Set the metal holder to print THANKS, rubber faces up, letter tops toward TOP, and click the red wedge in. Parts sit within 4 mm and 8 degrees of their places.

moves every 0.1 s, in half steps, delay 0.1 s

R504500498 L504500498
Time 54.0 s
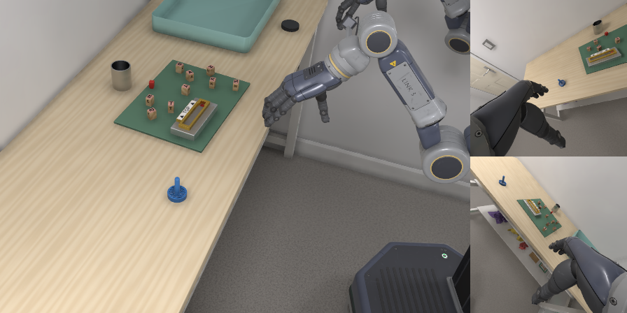C543 R598688585500600500400500500096t515488623i521606624m504606625r487607622l472604602e676694593 L544679472500600500600500500096t515512623i521394624m504394625r487393622l472396602e620685454

B503499503
B510498511
B520496521
B530494531
B539492539
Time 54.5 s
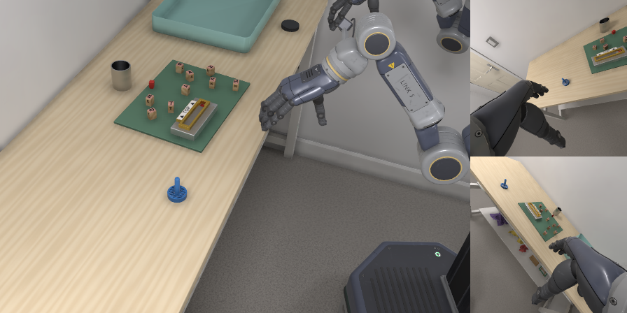C543 R590688582500600500400500496096t515488623i521606624m504606625r487607622l472604602e669694593 L540678467500600500600500504096t515512623i521394624m504394625r487393622l472396602e617685453

B546491546
B550491552
B553490555
B554490556
B554490556
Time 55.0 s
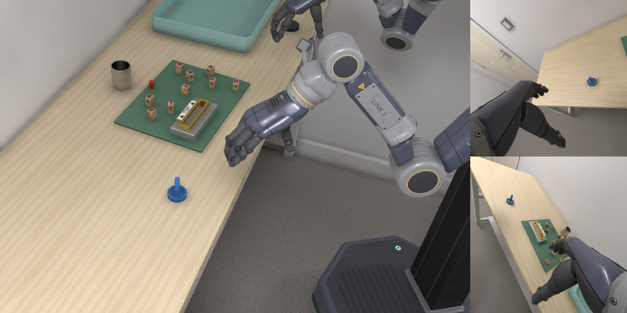C543 R549688565500600500403500477096t515488623i521606624m504606625r487607622l472604602e627693592 L522679443500600500597500523096t515512623i521394624m504394625r487393622l472396602e601685445

R502498498 B551490553
B546491548
B539492541
B532494533
B523495524
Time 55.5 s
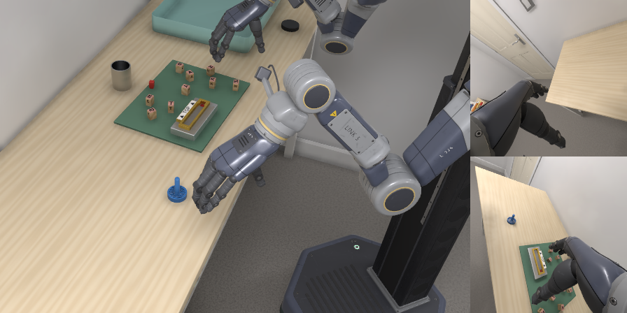C543 R513688542501600500409501459096t515488623i521606624m504606625r487607622l472604602e584693582 L509679417500600500591500541096t515512623i521394624m504394625r487393622l472396602e587685433

B513497514
hold
hold
hold
hold
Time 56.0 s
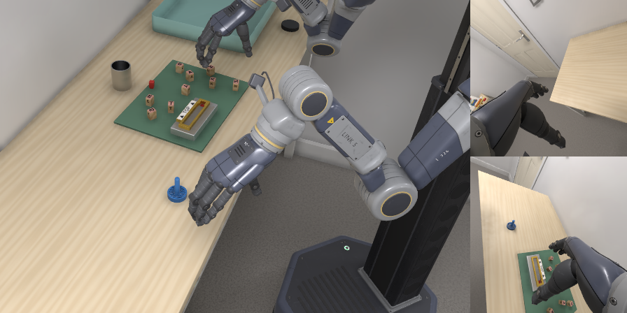C543 R508688537500600500410500456096t515488623i521606624m504606625r487607622l472604602e574693579 L508679412500600500590500544096t515512623i521394624m504394625r487393622l472396602e583685429

hold
hold
hold
hold
hold
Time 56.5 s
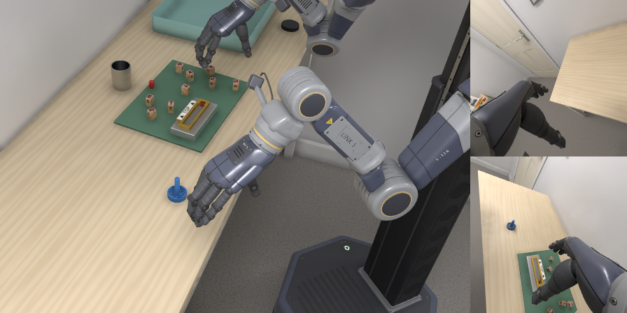C543 R507688537500600500410500456096t515488623i521606624m504606625r487607622l472604602e574693579 L508679412500600500590500544096t515512623i521394624m504394625r487393622l472396602e583685429

Ri499500500m500496500
Ri497500500m500476497r500484501l500495502
Ri496500500m501449480r500456492l502471507
Ri495500500m502445456r502438465l506442491
Rm502465456r503452448l507441463
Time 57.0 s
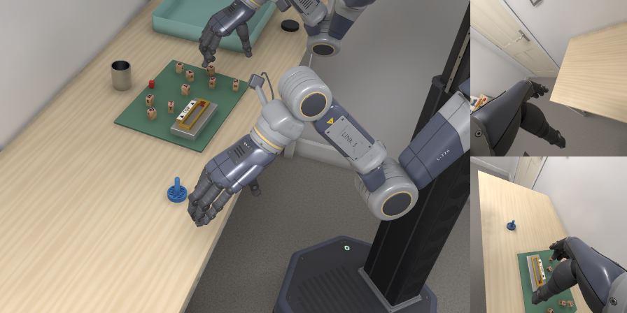C543 R508688537500600500410500456090t515488623i518606624m504580621r487588622l472595606e574693579 L508679412500600500590500544096t515512623i521394624m504394625r487393622l472396602e583685429

Rm501487473r503478457l505466455
Rl501492466
Rm500499495r500500495l500500489
Rr500500496l501500495
Rl500501498
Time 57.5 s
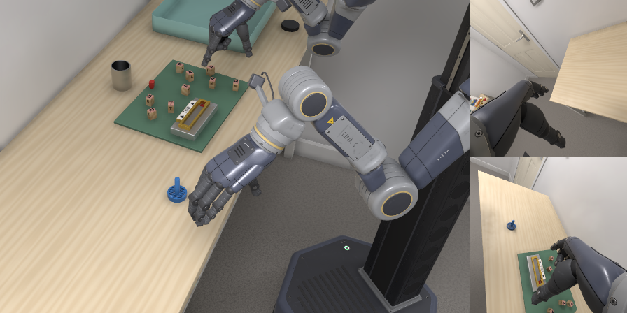C543 R508688537500600500410500456072t515488623i515605624m506544576r490540569l479538562e574693579 L508679412500600500590500544096t515512623i521394624m504394625r487393622l472396602e583685429

Rl500500498
Rl500501499
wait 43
R496500500t500502501i500494502
R488498501500498500500t500510502i500484502
R474498504500496500500t500512501i500484501
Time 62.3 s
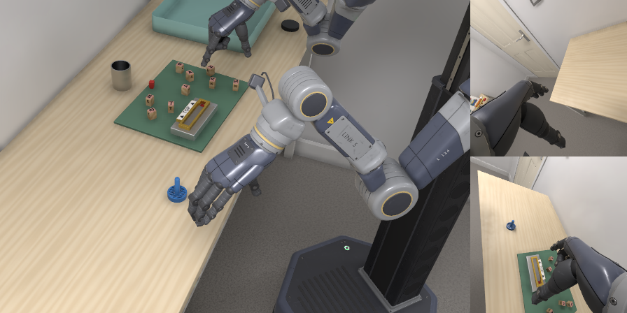C543 R507688537500600500410500456070t515489623i515602625m506544575r490540567l479539559e573693579 L508679412500600500590500544096t515512623i521394624m504394625r487393622l472396602e583685429

R462498505500494500500t500513501i500489500
R455500508500494500500i500491499
R451500508500494502500i500488500
R451498508500492502500t500503498i500488500
R451498508500492502500t500507499i500490500
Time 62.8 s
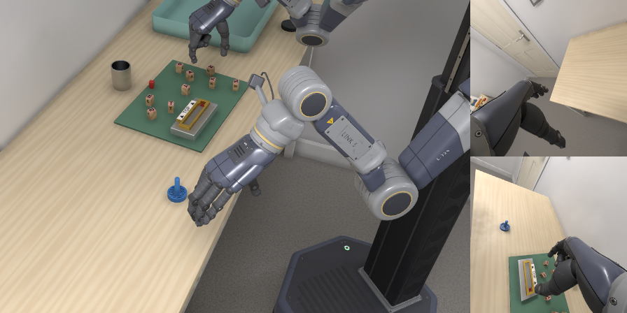C543 R495688539500600500413500451043t515504625i515580625m506544575r490540566l479539559e566689583 L508679412500600500590500544096t515512623i521394624m504394625r487393622l472396602e583685429

R451498508500494500500t500510500i500495500
R451500508500494500500t500511500i500497500
R449514508500492502500t500511500
R451534508500492502500t500500499i500497500e486492501
R450566506500494502500t500504500i500492499m500500498r500501498l500500499e497506492
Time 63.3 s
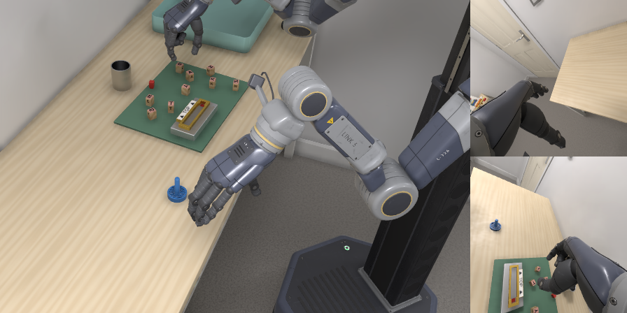C543 R480691542501600500417501445026t515518625i515573625m506544574r490540566l479539559e557684585 L508679412500600500590500544096t515512623i521394624m504394625r487393622l472396602e583685429

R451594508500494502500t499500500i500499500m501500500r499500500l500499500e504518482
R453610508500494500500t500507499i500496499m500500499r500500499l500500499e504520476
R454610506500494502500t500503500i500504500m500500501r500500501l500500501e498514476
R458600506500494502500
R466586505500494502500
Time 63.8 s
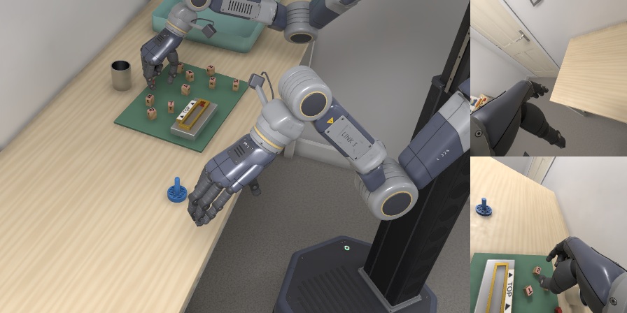C543 R466718544501600500420501440021t515521624i516570625m506543574r490540566l479539559e557686581 L508679412500600500590500544096t515512623i521394624m504394625r487393622l472396602e583685429

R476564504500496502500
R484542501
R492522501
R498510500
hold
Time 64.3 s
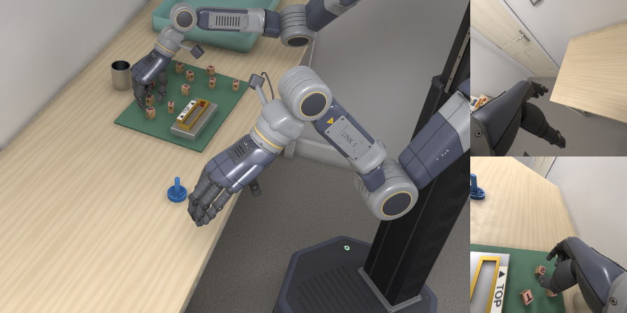C543 R460731545500600500422500438022t515521624i515572625m506543574r490540566l479539560e554687578 L508679412500600500590500544096t515512623i521394624m504394625r487393622l472396602e583685429

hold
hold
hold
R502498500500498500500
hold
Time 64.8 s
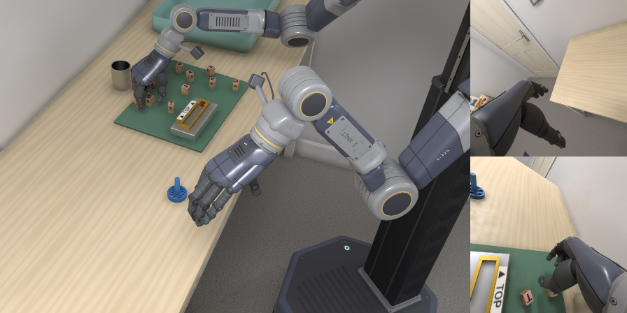C543 R460731545500600500422500438022t515521624i516572625m506543574r490540566l479539560e554687577 L508679412500600500590500544096t515512623i521394624m504394625r487393622l472396602e583685429

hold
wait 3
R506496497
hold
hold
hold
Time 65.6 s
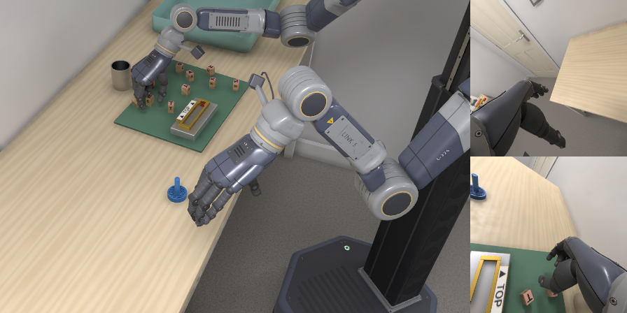C543 R460731545500600500422500437022t515521624i516572625m506543574r490540566l479539560e554687577 L508679412500600500590500544096t515512623i521394624m504394625r487393622l472396602e583685429

R493498511500498500500t500502500
R482498524500496500500t500507499i500495499m500500499r500500499l500500499
R467498541500492500500t500501500i499500500m500500501
R456498552500490502500t500506499i500495499m500500499
R458498550500490502500t500498501i500500501m500500501l501500500
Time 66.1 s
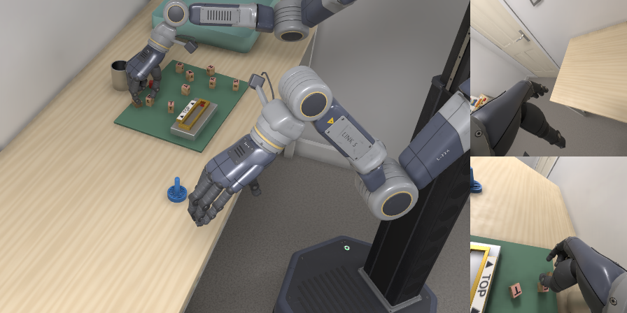C543 R454731552501600500425501434018t515525624i515571625m506543574r490540566l478539559e550684579 L508679412500600500590500544096t515512623i521394624m504394625r487393622l472396602e583685429

R467498539500492502500t500504500i500497500m500500499
R482496524500494500500t500497501i500501501m500500501r500500501
R493496511t500498500
hold
R502498500500500502500
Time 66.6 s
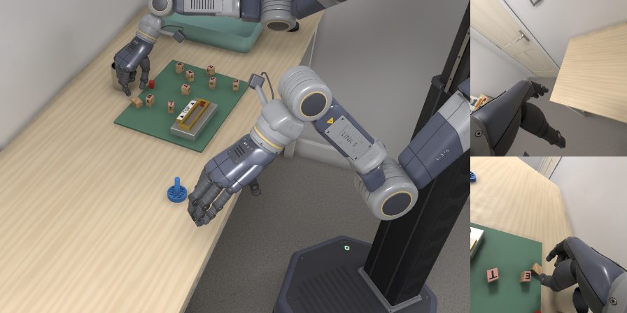C543 R448731559501600500429500430018t515524625i515570626m506543574r490540566l479539559e541677579 L508679412500600500590500544096t515512623i521394624m504394625r487393622l472396602e583685429

hold
hold
hold
R500502502496510496500t500504499i500497499r500500499
R498508504491518493500t501508498i501492498m500500498r500500498l500500499e494494501
R498516504491520493500t500503500i500497500m500501500r500500499l499500500
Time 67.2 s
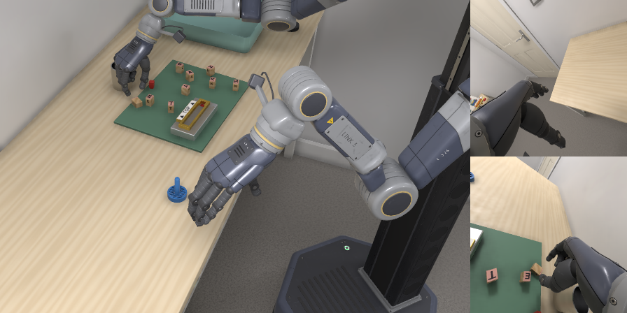C543 R447732559501600498427500432018t515524624i515570625m506543574r490540566l479539559e541677579 L508679412500600500590500544096t515512623i521394624m504394625r487393622l472396602e583685429

R500522504494516495500t500506499i500494499m500500498r500500499l500500499
R502528500496508496500t501509498i501491498m500500497r500500497l500500497
R502526500t500497501i499503501m500500501r500500501l500500501
R504520498
R504514498t499491502m500500502l500500502
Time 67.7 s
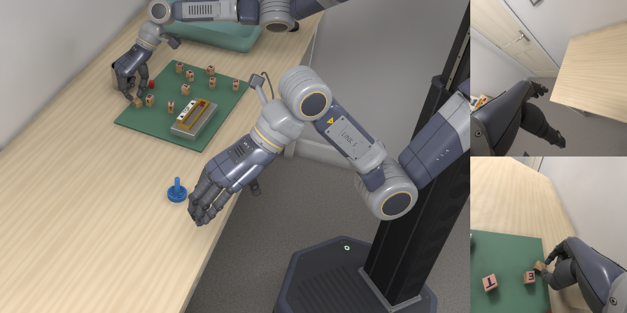C543 R447738560505600493420500441003t516534622i516560624m506543572r490540564l479539557e540677577 L508679412500600500590500544096t515512623i521394624m504394625r487393622l472396602e583685429

R502510500m500500501
R502504500
hold
hold
Rt500505500i500494500
Rt500506500i500493500
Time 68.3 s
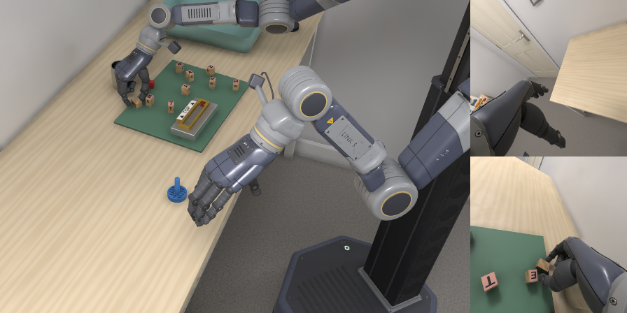C543 R447741560505600493420500441016t515525624i515568626m507543574r490540566l478539559e539678576 L508679412500600500590500544096t515512623i521394624m504394625r487393622l472396602e583685429

Rt500506500i501493500
Rt500505500i501492500
Rt500502500i501495499
Rt500507498i501490497m500500498r500500499l501500499
R504500500t501513496i502486495m500500497r500500497l501500497
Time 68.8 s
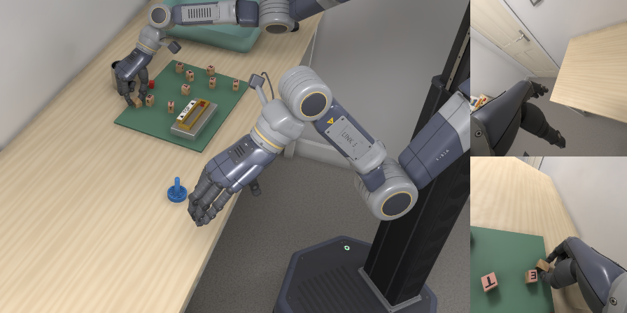C543 R447741560505600493420500441008t515530625i515561627m507543574r490540566l478539559e539678576 L508679412500600500590500544096t515512623i521394624m504394625r487393622l472396602e583685429

Rt501516495i502486495
R504496500t502517495i503484495m500500497r500500497
R504488500m500500497r500500497l500500498
R502476498t502516495m500500497l500500498
R503464492500504500500i502484494m500500497r500500497l501501498
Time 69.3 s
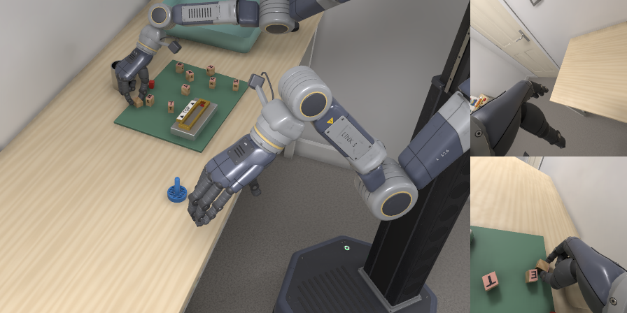C543 R447740560505600493420500440006t515531624i516560626m507544570r491540562l479539556e540678576 L508679412500600500590500544096t515512623i521394624m504394625r487393622l472396602e583685429

R509458483500508500500m500500497r500500497l501501498
R515468463500516500500
R519484442500524500500m500500497r499501497l500500498
R520504434500526500500e529528489
R521516438500526500500e525526486
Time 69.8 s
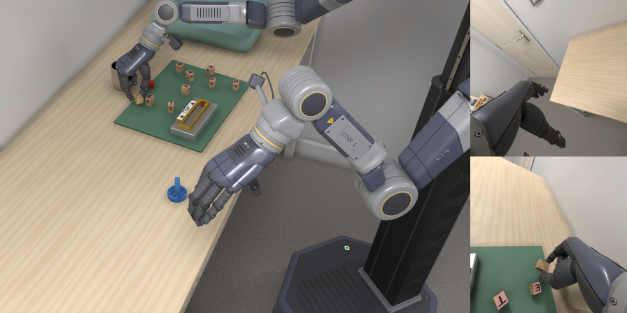C543 R449733552504600492413500450006t515531624i515560626m507544566r491540558l479540553e546682578 L508679412500600500590500544096t515512623i521394624m504394625r487393622l472396602e583685429

R518518448500522500500m500501498r500501499l500501499
R513516463500516500500
R508510477500508500500
R505504490m500500499r500502499l500501499
R504508496500502500500
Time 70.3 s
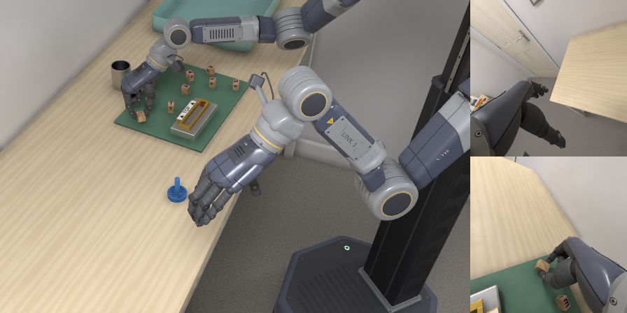C543 R453737540503600492406500466007t515531624i515560626m507545563r490541557l479541551e551687574 L508679412500600500590500544096t515512623i521394624m504394625r487393622l472396602e583685429

R504514500
R502514500
R502510500
R502506500
hold
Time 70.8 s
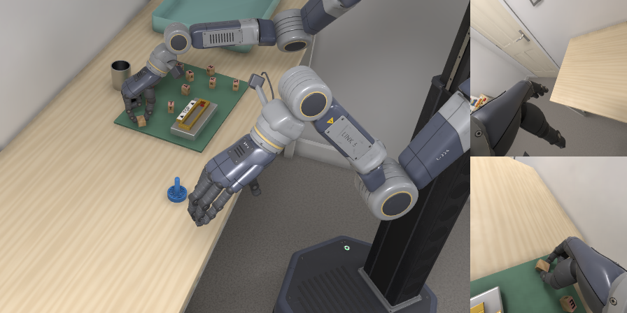C543 R453741540503600492406500467007t515531624i515560626m507545563r490543556l478542551e551688573 L508679412500600500590500544096t515512623i521394624m504394625r487393622l472396602e583685429

hold
Rt502512497i502488496
Rt501504499i501496499
Rt500499500i500501500
Rt500498500i500502500
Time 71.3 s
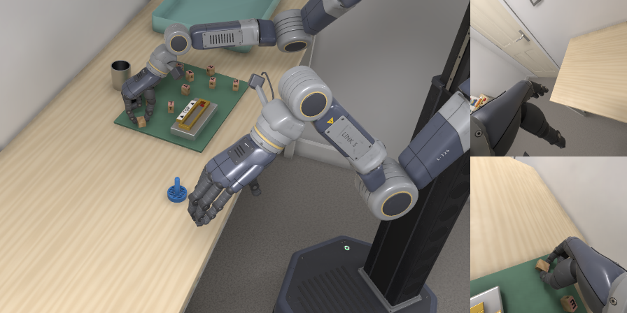C543 R453741540503600492406500467008t515530625i516560626m507545563r490543556l478542551e551688573 L508679412500600500590500544096t515512623i521394624m504394625r487393622l472396602e583685429

Rt500497500i499503500
Rt500496500i499504500
Rt500493499i499511499m500499505r500498504l500498504
Rt500496500i500511499m500499504r500499504l500499503
Rt500499500m499499508r500498507l501498506
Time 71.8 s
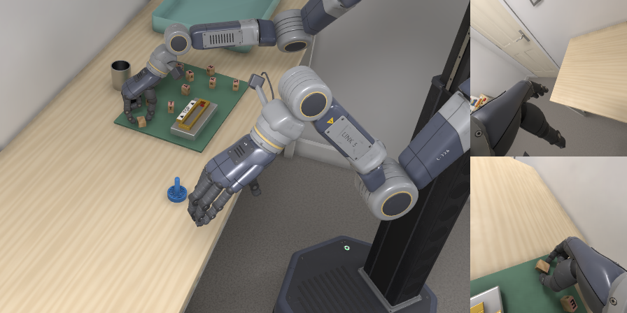C543 R453741540503600492406500467018t515523624i515568625m507544565r490542558l478541552e551688573 L508679412500600500590500544096t515512623i521394624m504394625r487393622l472396602e583685429

Ri500501500m499500506l500499503
Ri500498500m500500506r500500504l500500503
Rm500500502r500500502l500500502
R502496500498500500500i500498500m500500502r500500502
R504498500490496497500
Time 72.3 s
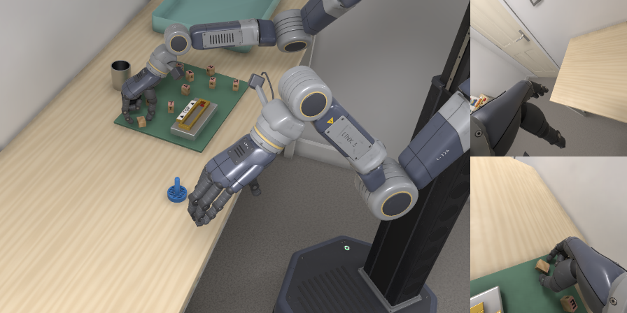C543 R453741540503600492406500467019t515523625i515571625m506543573r490541564l478540558e551688573 L508679412500600500590500544096t515512623i521394624m504394625r487393622l472396602e583685429

R504498500481494494500r500500502l500500501
R502498502475498492500
R500498504469500489500
R501500506467500487500l501499501
R501500506467500487500
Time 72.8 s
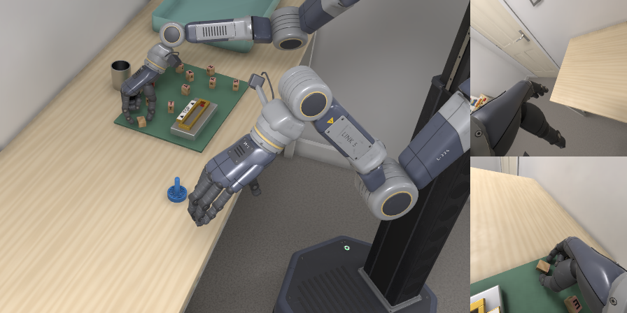C543 R453741540510596473406500465018t515524624i515571625m506543574r490541566l478540559e548687573 L508679412500600500590500544096t515512623i521394624m504394625r487393622l472396602e583685429

R500500504469500489500
R500502502473500490500
R502502502479500494500
R504502500486500495500
hold
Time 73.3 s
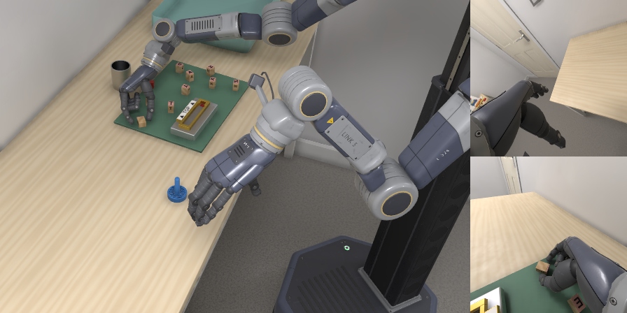C543 R453741540520583448406500465018t515524624i515570625m506543574r490541566l479539560e542683571 L508679412500600500590500544096t515512623i521394624m504394625r487393622l472396602e583685429

hold
R504500498500500500500
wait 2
Rt500504500i500497500
Rt500505500i500496500
hold
Rt500506500i500496500
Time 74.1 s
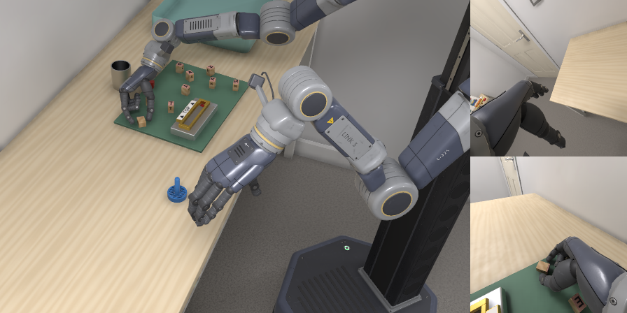C543 R453741540521582446407500464016t515525625i515569625m506543574r490541566l479539560e540682570 L508679412500600500590500544096t515512623i521394624m504394625r487393622l472396602e583685429

Rt500506500i500496500
Ri500496500
Rt499507499i500496500m500500501
Rt499507499i500496500
Rt499505499i500498500
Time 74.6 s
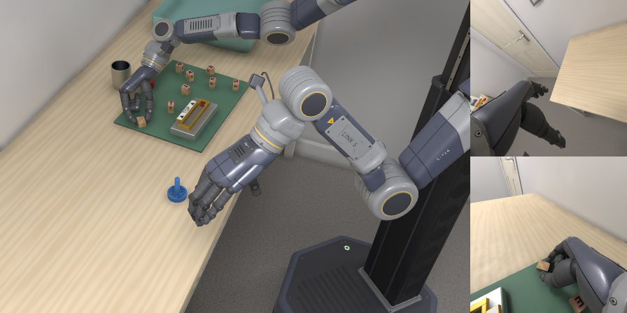C543 R453741540521582446407500464009t516530625i516563625m506543574r490541566l479539560e540682570 L508679412500600500590500544096t515512623i521394624m504394625r487393622l472396602e583685429

R502500500t499507498i500495498m500500499r500500499
Rt500512496i502490496m500500497r500500497l500500498
Rt500516495i502486495l501500497
R502498500i502487496m500500497r500500497
R502488500m500500497r500500497l501501497
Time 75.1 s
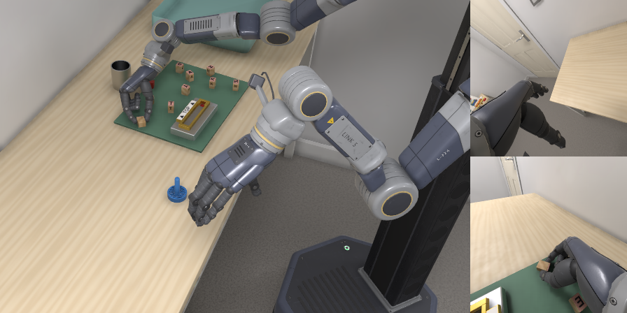C543 R453741540521582446407500464006t516532625i516562625m506543572r490541564l479539558e540682570 L508679412500600500590500544096t515512623i521394624m504394625r487393622l472396602e583685429

R502474498t500512496i502489497m500500497
R504464498t500508498i501493498m500500497r499500497l500500498
R504462500504500502500t500506498i501494498m500500497r499500497l500500498e510498517
R504474500517500507500m500500497
R504484496527500512500r500501498l500501499
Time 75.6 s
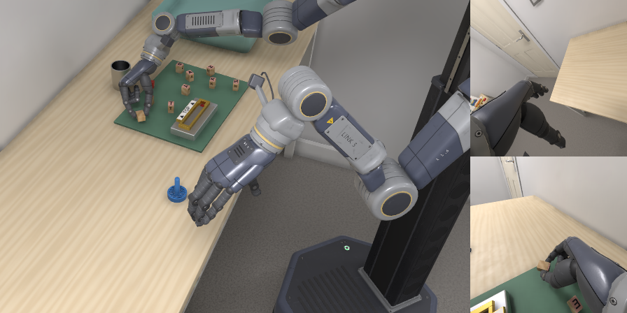C543 R453735540520583447407500464006t515532624i515563625m506544568r490540560l479539554e543682573 L508679412500600500590500544096t515512623i521394624m504394625r487393622l472396602e583685429

R507492491537500515500i501494499m500501498l500501499
R507496491546500516500
R507496491550500520500t501507498r500501499
R507496491550500520500t501508498i501491497m500500499l500501499
R507496491550500520500t501507499i501493498r500501499e508504501
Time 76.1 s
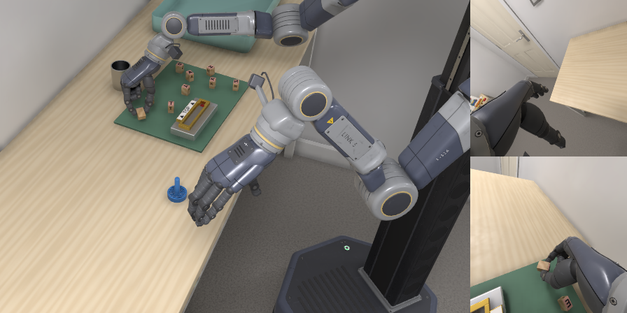C543 R453734540507598481406500465007t515532624i516563625m507545565r490541558l479541553e550686575 L508679412500600500590500544096t515512623i521394624m504394625r487393622l472396602e583685429

R507498491550500520500t501508498i501491497
R507500491550500520500t501507498i501494498r500501499
R507500491550500518500
R505500494550500520500
R505502494552500520500t501508498i501492498
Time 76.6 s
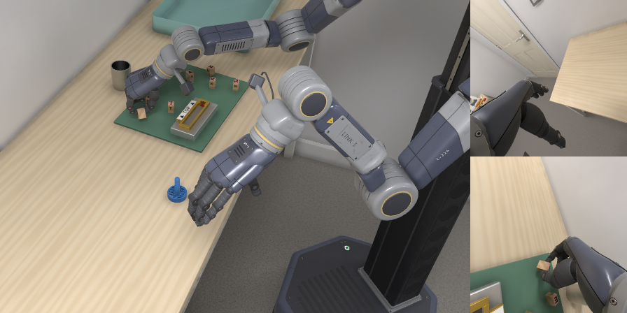C543 R454734539490596527406500465007t516532624i516563625m507544564r490543557l478542552e552689573 L508679412500600500590500544096t515512623i521394624m504394625r487393622l472396602e583685429

R505502494550500520500t501507498i501493498
R505502494548500518500t501506499m500500501r500500501e486502479
R506502496544500516500i501494499
R506502497537500515500l501500501
R506506497529500512500
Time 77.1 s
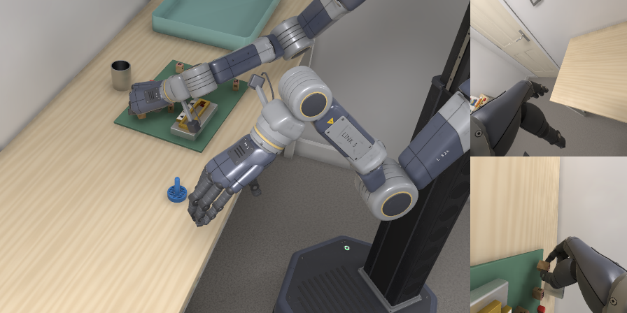C543 R454734539475571566407500464007t516532624i516563625m507544565r490543558l478542552e550691567 L508679412500600500590500544096t515512623i521394624m504394625r487393622l472396602e583685429

R504506498521500508500
hold
R502502500504500502500
R502506500
R502512500
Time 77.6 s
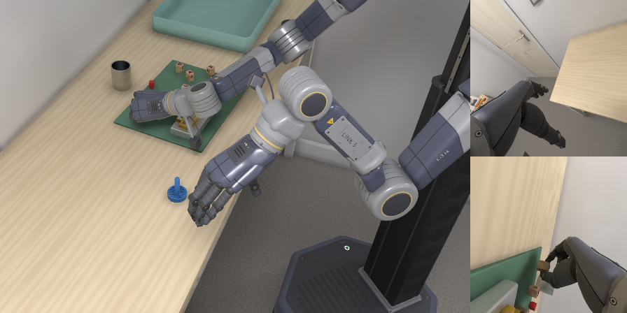C543 R455735539471558576407500464007t516532625i516563625m507544565r490543558l479542553e549691564 L508679412500600500590500544096t515512623i521394624m504394625r487393622l472396602e583685429

R502516502
R502514502
R502510500
R502506500
hold
